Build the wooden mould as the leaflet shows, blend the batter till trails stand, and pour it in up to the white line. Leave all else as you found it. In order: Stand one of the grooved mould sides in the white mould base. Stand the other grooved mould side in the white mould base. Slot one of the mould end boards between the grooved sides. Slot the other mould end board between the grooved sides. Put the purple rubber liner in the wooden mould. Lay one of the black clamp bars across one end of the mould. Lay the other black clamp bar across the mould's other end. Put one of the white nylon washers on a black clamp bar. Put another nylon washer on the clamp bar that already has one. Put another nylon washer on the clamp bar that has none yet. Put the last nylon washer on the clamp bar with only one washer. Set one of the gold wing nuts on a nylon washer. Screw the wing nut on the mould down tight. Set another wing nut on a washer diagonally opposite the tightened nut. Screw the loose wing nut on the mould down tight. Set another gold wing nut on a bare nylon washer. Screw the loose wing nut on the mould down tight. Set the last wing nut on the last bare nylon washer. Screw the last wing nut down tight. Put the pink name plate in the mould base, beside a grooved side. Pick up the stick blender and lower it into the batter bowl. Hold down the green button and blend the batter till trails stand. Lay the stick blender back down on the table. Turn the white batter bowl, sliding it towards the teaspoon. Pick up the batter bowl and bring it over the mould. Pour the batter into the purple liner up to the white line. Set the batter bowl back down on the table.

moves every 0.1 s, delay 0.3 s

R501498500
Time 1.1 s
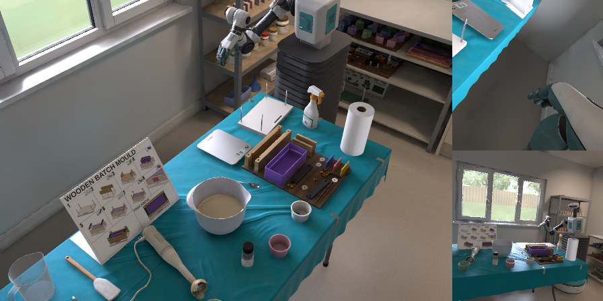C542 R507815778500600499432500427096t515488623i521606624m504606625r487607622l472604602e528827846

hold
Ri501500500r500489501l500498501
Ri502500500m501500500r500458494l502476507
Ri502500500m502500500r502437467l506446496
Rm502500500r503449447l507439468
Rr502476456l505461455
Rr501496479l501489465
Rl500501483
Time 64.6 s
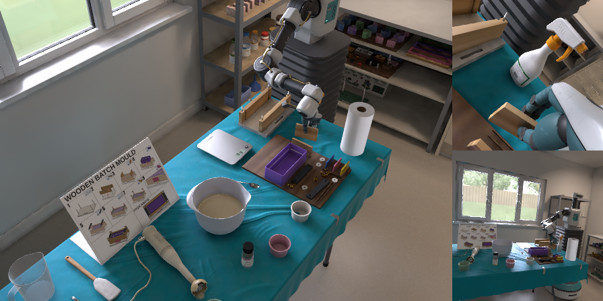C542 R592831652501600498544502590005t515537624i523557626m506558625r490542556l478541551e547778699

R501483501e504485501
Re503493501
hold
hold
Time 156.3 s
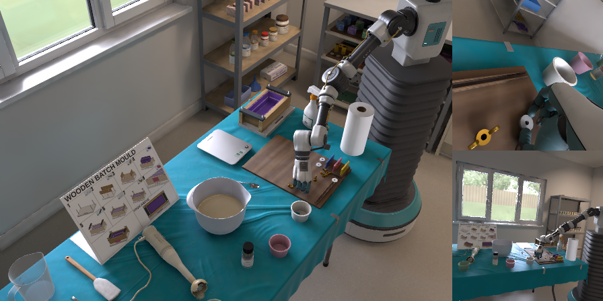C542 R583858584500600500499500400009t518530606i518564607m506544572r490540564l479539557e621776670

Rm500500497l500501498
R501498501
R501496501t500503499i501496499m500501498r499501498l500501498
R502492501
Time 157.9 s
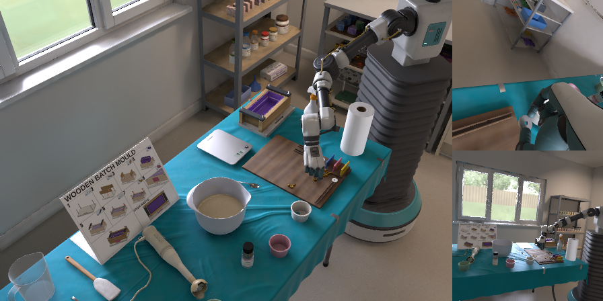C542 R592829575506600500509500400008t518531606i518563608m506544565r490543557l478541552e610763674

hold
hold
hold
R501499502
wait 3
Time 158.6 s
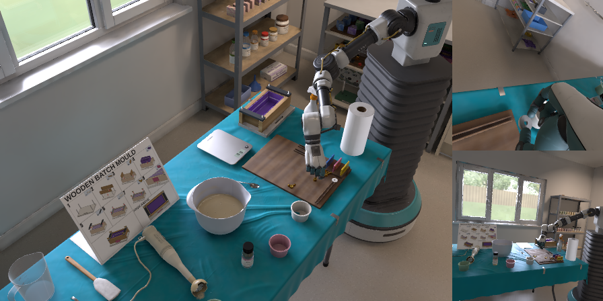C542 R592827575507600501510500400008t518531606i518563608m506544565r490543557l478541552e610762673

hold
B497501494
B492503483
B485506470
B480509459
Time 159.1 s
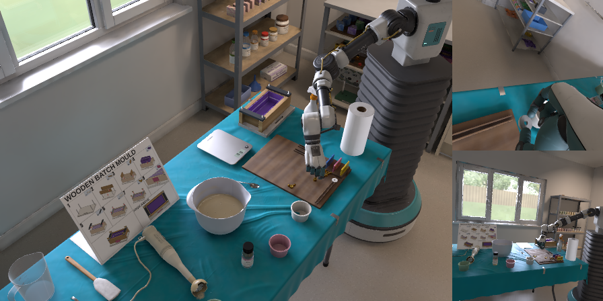C542 R592827575507600501510500400008t518531606i518563608m506544565r490543557l478541552e610762673

B474511448
B470513438
B467515431
B465517426
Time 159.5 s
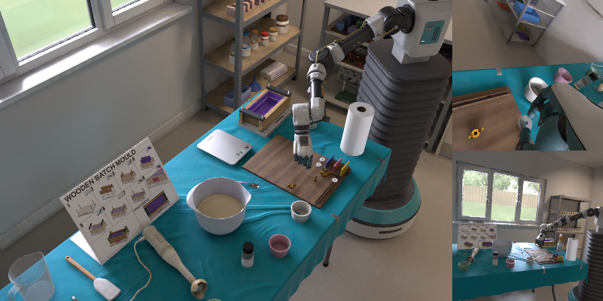C542 R581828594507600500500500400008t518531606i518563608m506544565r490543557l478541552e607761688

Rt500503499i501495498 B463517422
B461518418
B462518419
B463518422
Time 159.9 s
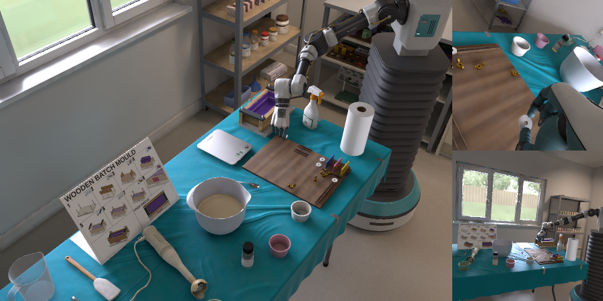C542 R562827641507600499480500402008t518531606i518563608m506544565r490543557l478541552e607761725

B464516426
B467514432
B471513440
B476511448
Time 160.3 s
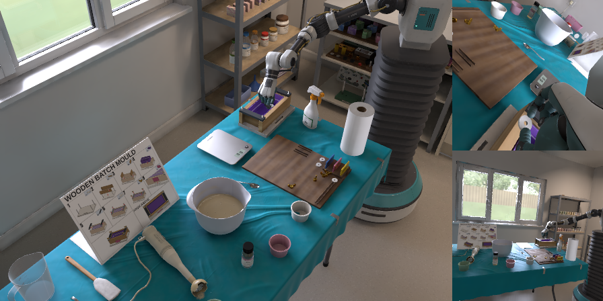C542 R553827691506600497460500408008t518530607i518563608m506544565r490543557l478541552e616761768

B481508460
B486506471
B492503484
hold
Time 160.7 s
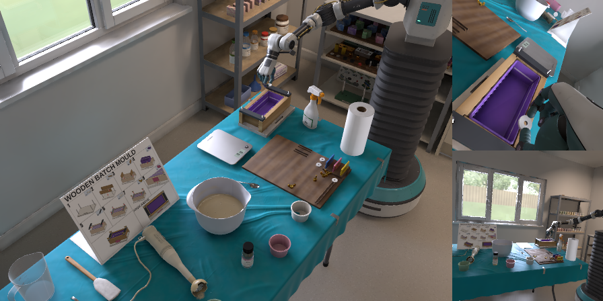C542 R555827738505600496443500418008t518530607i518563608m506544565r490543557l478541552e630762800

hold
hold
hold
hold
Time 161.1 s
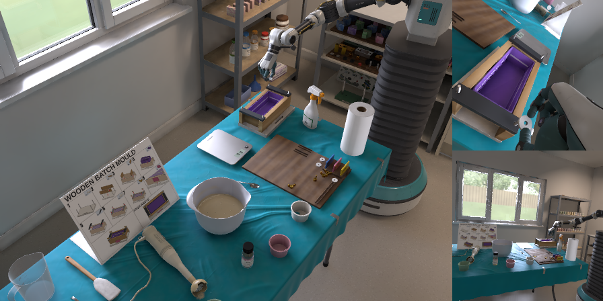C542 R556827748505600496440500420008t518530607i518563608m506544565r490543557l478541552e635762809

hold
hold
hold
hold
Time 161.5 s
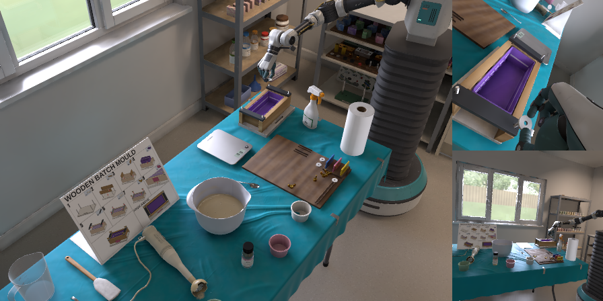C542 R556827748505600496440500420008t518530607i518563608m506544565r490543557l478541552e635762809

R501502497
R502505495
R502506496
R501504497
R501502499
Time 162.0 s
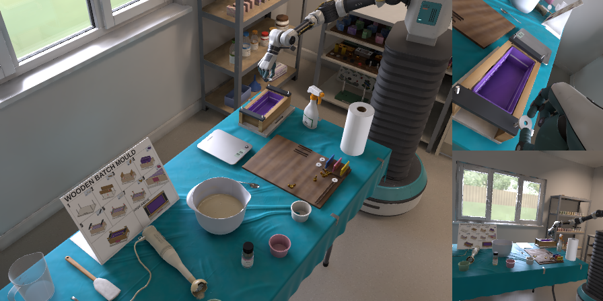C542 R556828748505600496440500420008t518530607i518563608m506544565r490543557l478541552e635762809

hold
hold
R502498500
hold
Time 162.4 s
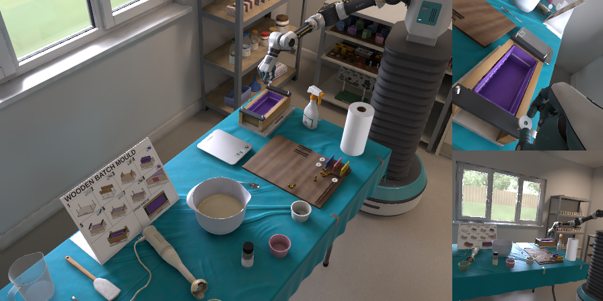C542 R556830746506600496440500420008t518530607i518563608m506544565r490543557l478541552e636765806

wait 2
R502499500501500501500
R502500500502500502500
R502501500503500502500
R501501500502500502500
R502502500502500501500
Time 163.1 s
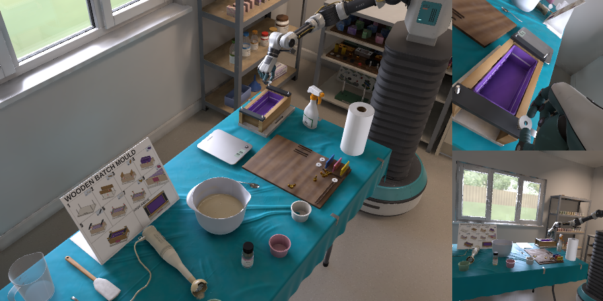C542 R556830746505600496440500420008t518530607i518563608m506544565r490543557l478541552e636765806

R502502500501500501500
R502502500
hold
R501500500
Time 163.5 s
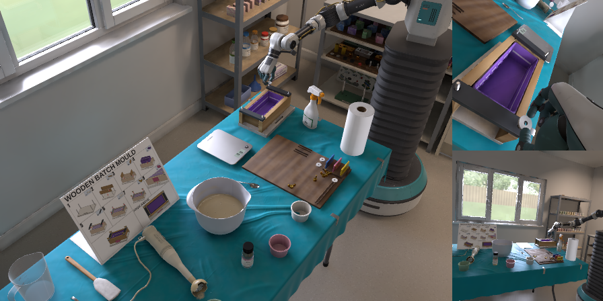C542 R556832747503600500440501420008t518530607i518563608m506544565r490543557l478541552e637766806

hold
hold
hold
R502499500
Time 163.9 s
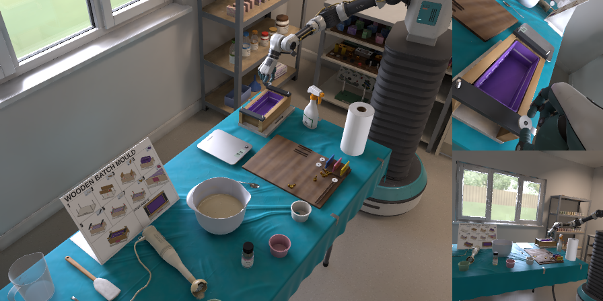C542 R556833747502600500440501420008t518530607i518563608m506544565r490543557l478541552e637767805

R502501500
R502504500
R501505500
R502504500
R502502500
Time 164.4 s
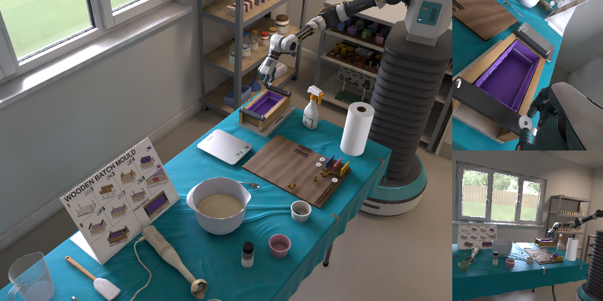C542 R556834747502600500440501420008t518530607i518563608m506544565r490543557l478541552e637768805

hold
hold
hold
Rt500502499i500498499
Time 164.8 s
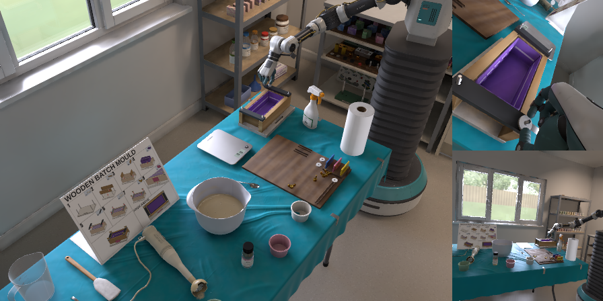C542 R556836747502600500440501420008t518530607i518563608m506544565r490543557l478541552e638769803

R501497500t500500501i500499500
Rt500498500i500502500
R501496500t500495500i500505500
R502495499m500500502r500499501l500499501
R502494499m500499505r500498504l501498503
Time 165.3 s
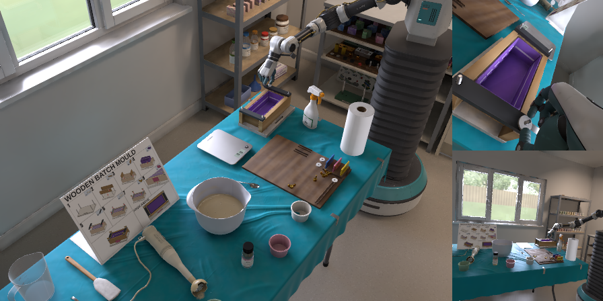C542 R556836747502600500440501420008t518530607i518563608m506544565r490543557l478541552e638769803

Ri499501500m500499507r500499504l501497503
Rm500500506r500499503l501499505
Rm500500504r500500502
Rt499500500m500500503r500500502
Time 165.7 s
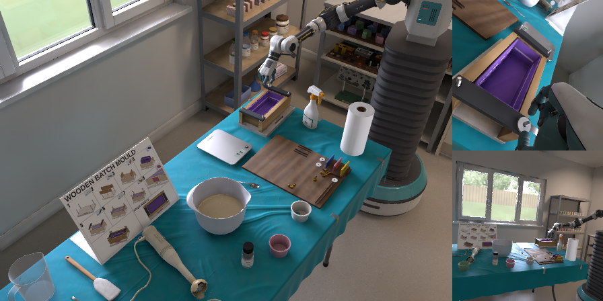C542 R556835746502600500440501420015t518525607i518568608m506544568r490541560l479540554e638769804

Rr500500502l500500502
R502495500r500500502l500500502
R502488500r500500502
R501482500t500502499i500498499r500499502
R501480500t501504498i501496498m500500497r500500499l500500498
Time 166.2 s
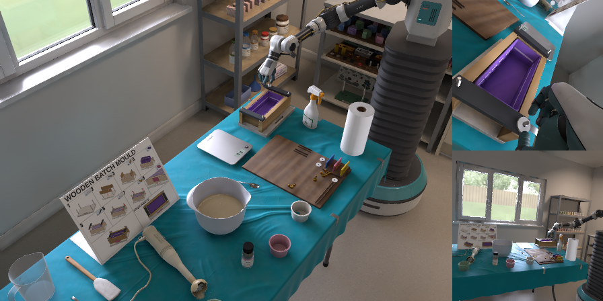C542 R556835747502600500440501420015t517525607i517568608m506543574r490541563l479539558e637768804

R502483500t500502499i500499499m500501500r500500501l501500500
Rt500503499i500497499m500500498r500500499l500500499
R502496500t500498501i500501501m500500502r500500502l500500501
Rt500500501i500499500m500500501r500500501
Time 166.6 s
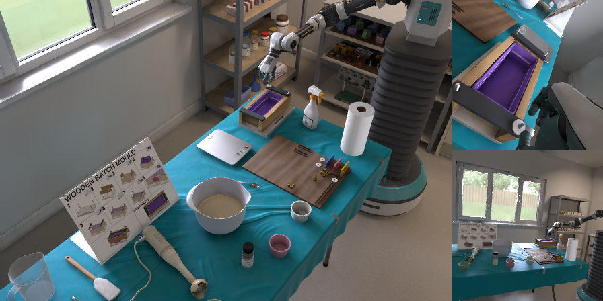C542 R556830746502600500440501420013t517527606i517566607m506543573r490540565l479539559e636765806

Rt500499501i500501501m500500502
hold
B503501507
B508502518
B514503531
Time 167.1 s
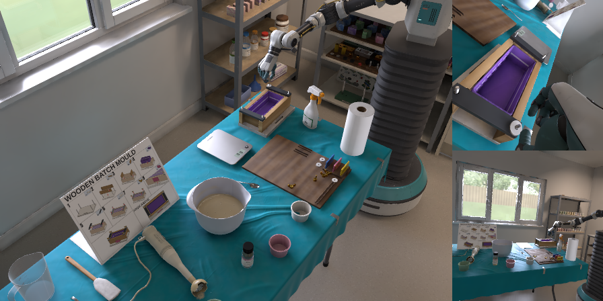C542 R556828747502600500440501420011t517528606i518565607m506543574r490540566l478539559e636764808

B520504543
B525505555
B528506565
B531508571
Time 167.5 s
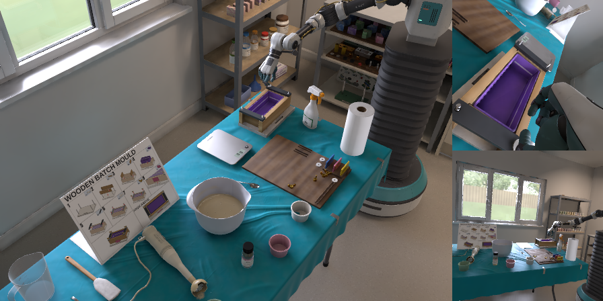C542 R556827736502600500444501417011t517528606i518566608m506543574r490540566l478539559e633764800

B534509576
B535509578
B534509579
B533509578
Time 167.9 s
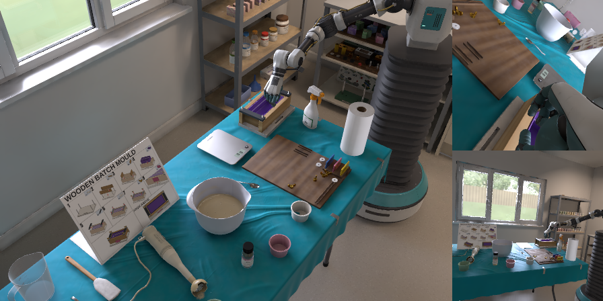C542 R562828690503600500460501408011t517528606i518566608m506543574r490540566l478539559e626764767

B531508573
B529507566
B525505556
B520504545
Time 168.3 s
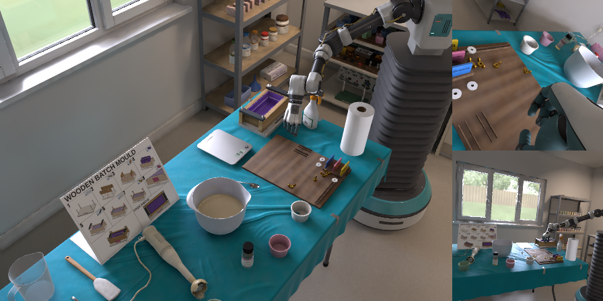C542 R581828635502600501481502402011t517528606i518566608m506543574r490540566l478539559e626764726

B515503535
B510502522
hold
hold
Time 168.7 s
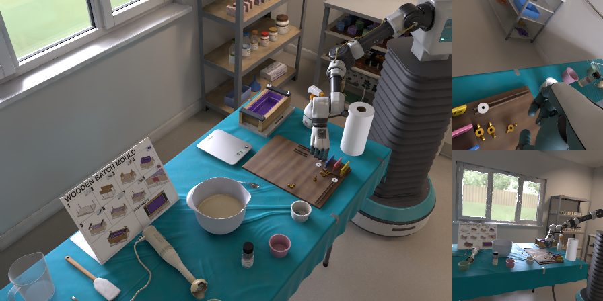C542 R603828598502600502498502400011t517528606i518566608m506543574r490540566l478539559e631764695

hold
hold
hold
hold
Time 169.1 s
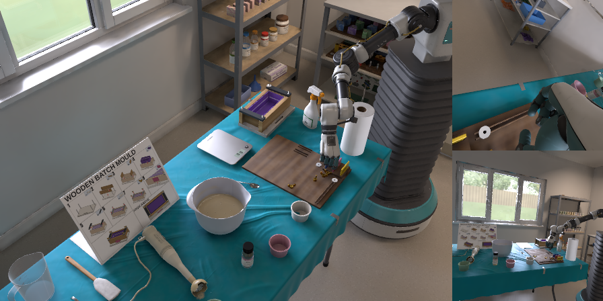C542 R608828590502600502502502400011t517528606i518566608m506543574r490540566l478539559e634763688

R500503505500499500500
R497509513
R493519525500497501500
R492527535499495501500
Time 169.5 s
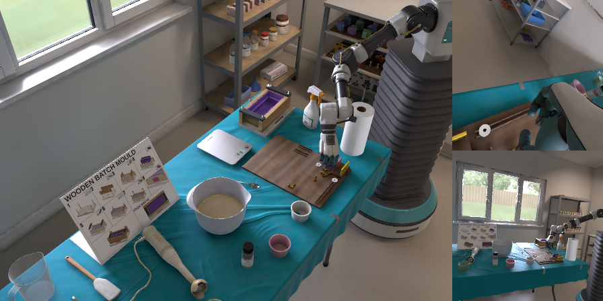C542 R608828591502600501502501400011t517528606i518566608m506543574r490540566l478539559e634764688

R493534543499494501500
R495535545499494501500
R498534543500495501500
R501530538500495501500
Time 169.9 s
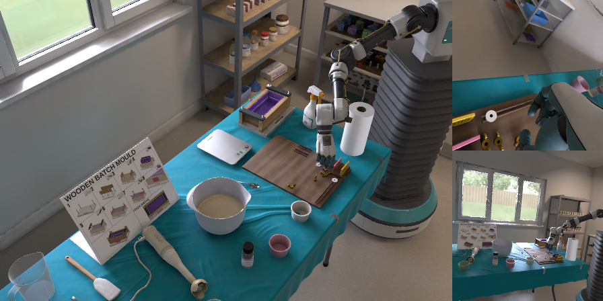C542 R606835599501600501506501400011t517528606i518566608m506543574r490540566l478539559e631761693

R503522528
R503513516500498500500
R502505507
hold
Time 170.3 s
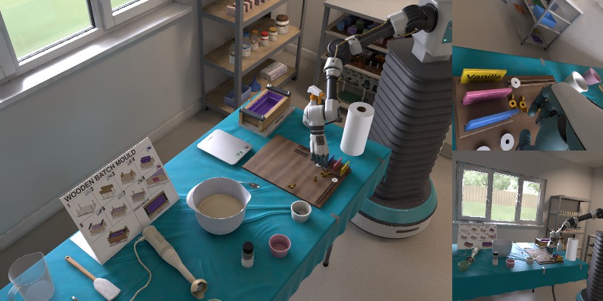C542 R604849615500600500513500401011t517528606i518566608m506543574r490540566l478539559e628759701

hold
hold
hold
hold
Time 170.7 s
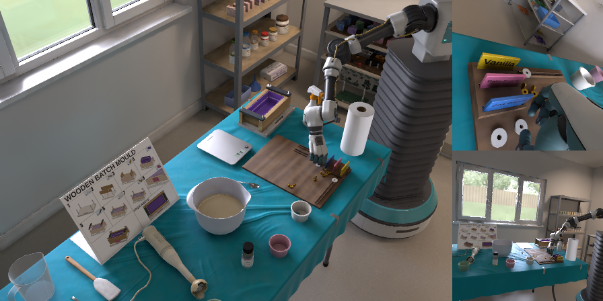C542 R604853619500600500515500401011t517528606i518566608m506543574r490540566l478539559e629759703

hold
R502497499
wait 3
R502501501
R501505502500501500500
R500509502
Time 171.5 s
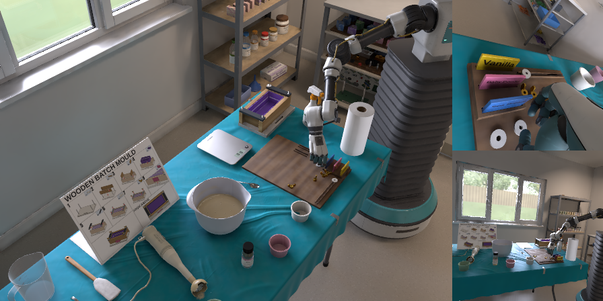C542 R604853619500600500515500401011t517528606i518566608m506543574r490540566l478539559e629760703

R501511502
R501509501
R502506501
hold
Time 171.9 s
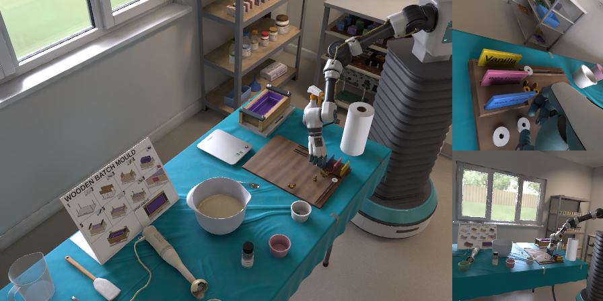C542 R604856619500600500514500401011t517528606i518566608m506543574r490540566l478539559e630762703

hold
Rt500505500i500496501
hold
Ri500495500
Rt500498500i500499500
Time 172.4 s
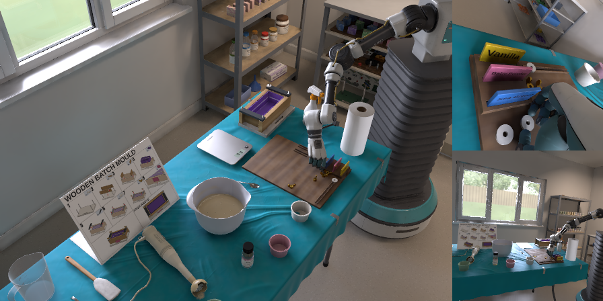C542 R604858620500600500514500401011t517528606i518566607m506543574r490540566l478539559e632766702

Rt501501498i501497498m500500499r500500499l500500499
Rt501502498i501496498m500500497r500500497l501500497
hold
Rt500503499m500500497r500500497
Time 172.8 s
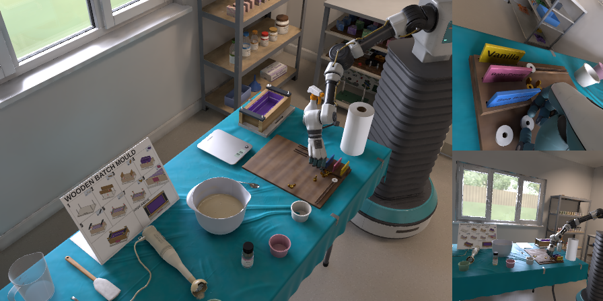C542 R604858619500600500514500401008t517530606i518564608m506543574r490540566l478539559e632766702

Rm500500497r500500497l500500498
Rm500500497l500500498
Rm500500497r500500497l500501498
hold
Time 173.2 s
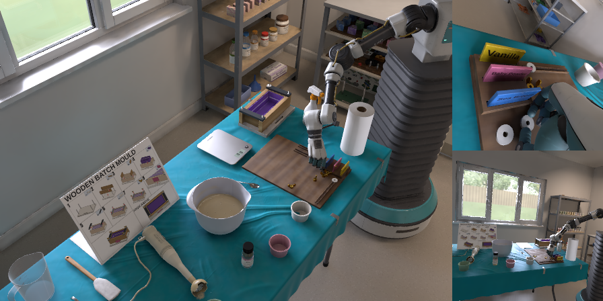C542 R604858620500600500514500401008t518531606i518564607m506543571r490540562l479539556e632766702

Rm500500497r500501498l500501498
R502498500
R501494500
R501490500m500501499r499501499l500501499
R500483496500498500500
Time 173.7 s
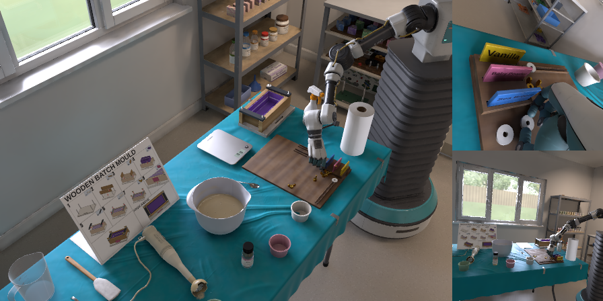C542 R604858620500600500514500401008t518531606i518564607m506544566r490541559l479540553e632766702

R498477490500496500500
R495472482501492500500
R494471475502488499500
R498470471502484498500
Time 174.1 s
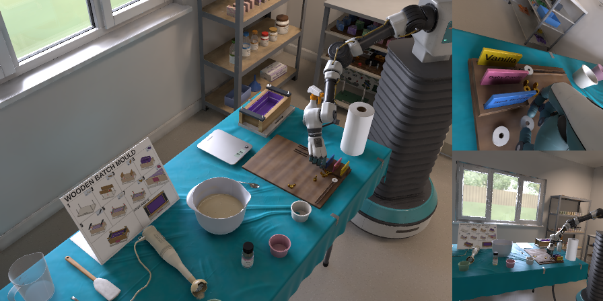C542 R604854619501600500516500401008t518531606i518564607m506544565r490542558l478541552e630763702

R505471470502483498500
R512471472502482499500
R519472475502483499500
R522475480502485499500
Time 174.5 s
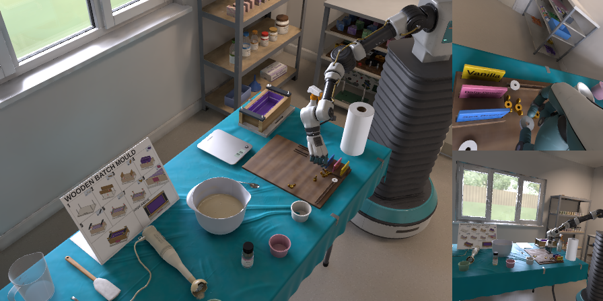C542 R601845611502600502529501404008t518531606i518564607m506544565r490542558l478541552e632763692

R519481487502490500500
R513488493501494500500
R506493498
R503496501
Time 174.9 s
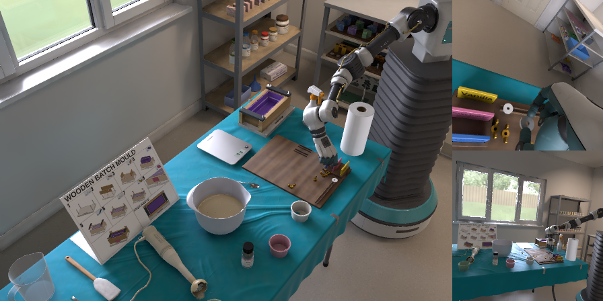C542 R608835599503600505552503415008t518531606i518564607m506544565r490542558l478541552e638764679

hold
R502498502500500500500
hold
hold
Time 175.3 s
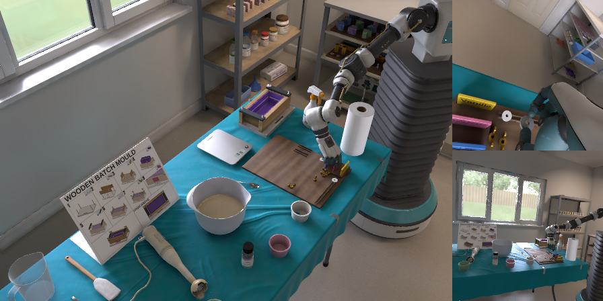C542 R610833598502600506555504416008t518531606i518564607m506544565r490542558l478541552e639764676

hold
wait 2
R502498503
hold
hold
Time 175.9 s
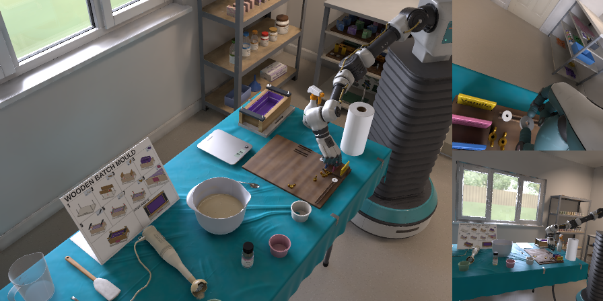C542 R610833598503600506555504416008t518531606i518564607m506544565r490542558l478541552e639764676

R502497502
hold
hold
B496500494
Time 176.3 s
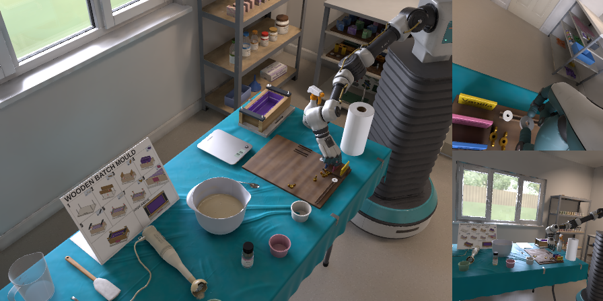C542 R610833598503600506555504416008t518531606i518564607m506544565r490542558l478541552e639764677

B488500481
B477500466
B468501451
B460502440
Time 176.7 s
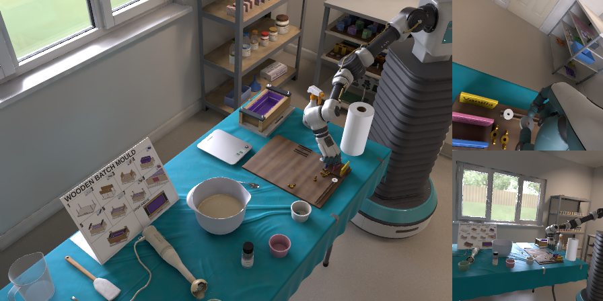C542 R608833600503600507554504416008t518531606i518564607m506544565r490542558l478541552e638764678

B455502431
B452502428
B452503427
B454503430
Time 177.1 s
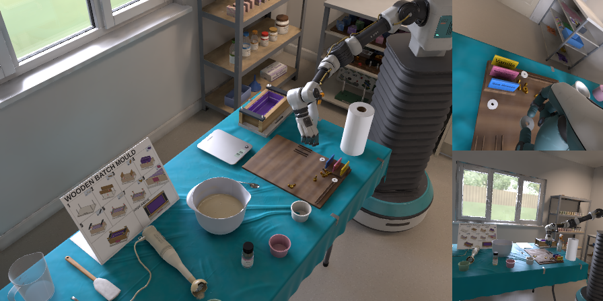C542 R590833637504600506541504409008t518531606i518564607m506544565r490542558l478541552e631764706

B459502435
B465502446
B473501458
B483500474
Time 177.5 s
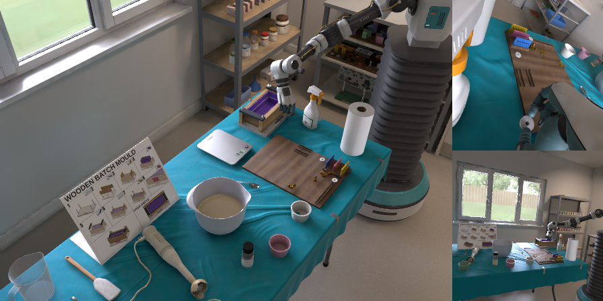C542 R574833691505600505521503402008t518531606i518564607m506544565r490542558l478541552e629764749

hold
hold
hold
hold
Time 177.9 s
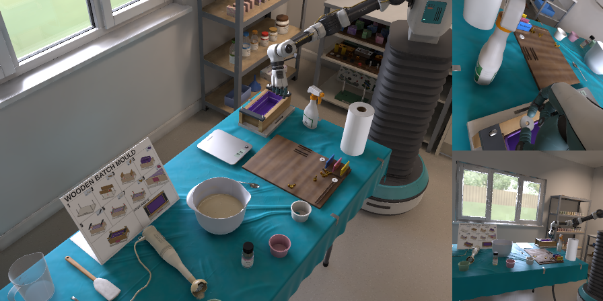C542 R571832721505600504510503401008t518531606i518564607m506544565r490542558l478541552e632764776

hold
hold
hold
hold
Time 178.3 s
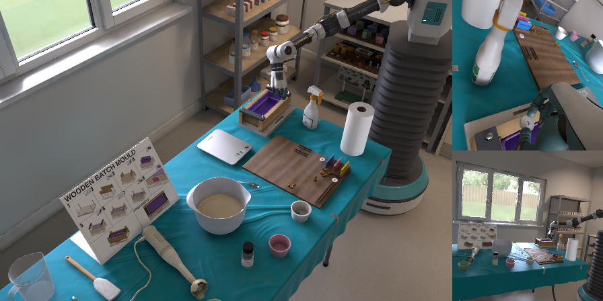C542 R570833719505600505511504401008t518531606i518564607m506544565r490542558l478541552e632764776

hold
R503498500
R505496503500498500500
R509493508499496500500
